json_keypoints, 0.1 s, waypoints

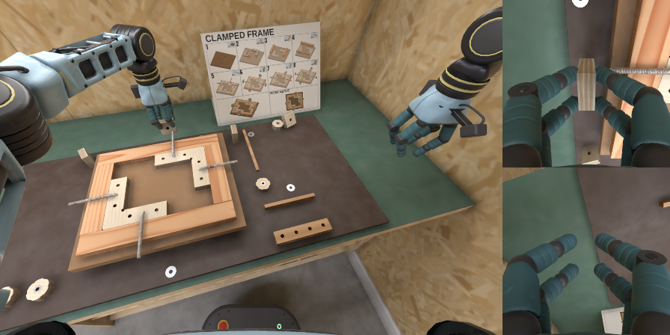R 449 -344 197, 0 1 -100, 0 100 1, 17, tips 19 -17 131, 19 17 132, -19 16 131, -19 -16 131. L 631 260 113, 0 0 -100, -97 -25 0, 12, tips 19 14 131, 19 -14 131, -19 -14 131, -19 15 131. Base. Head 0 52. Camera 129 -1 528, 61 0 -79, 0 -100 0
{"right": {"points": [449.2, -344.3, 317.1, 449.4, -362.3, 197.0, 449.2, -325.0, 197.2], "thumb": [18.6, -16.7, 130.9], "index": [18.6, 16.7, 131.5], "middle": [-18.6, 16.4, 130.9], "ring": [-18.6, -16.5, 131.0]}, "left": {"points": [631.2, 260.1, 233.3, 615.4, 256.3, 113.3, 646.6, 264.4, 113.2], "thumb": [18.6, 14.3, 130.6], "index": [18.6, -14.2, 130.9], "middle": [-18.6, -13.6, 130.9], "ring": [-18.6, 15.0, 130.5]}, "base": [0.0, 0.0, 0.000], "head": [-0.001, 0.907]}

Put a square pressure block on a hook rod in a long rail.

{"right": {"points": [449.1, -343.9, 317.3, 449.3, -362.2, 197.2, 449.1, -324.4, 197.4], "index": [18.6, 16.9, 131.5], "middle": [-18.6, 17.1, 130.8], "ring": [-18.6, -17.1, 131.0]}, "left": {"points": [632.5, 254.6, 228.3, 621.8, 252.6, 108.3, 641.6, 257.6, 108.2], "thumb": [18.6, 1.5, 125.4], "index": [18.6, 5.3, 121.6], "middle": [-18.6, 6.0, 121.6], "ring": [-18.6, -2.6, 122.5]}, "base": [0.1, 0.3, 0.000], "head": [0.013, 0.910]}
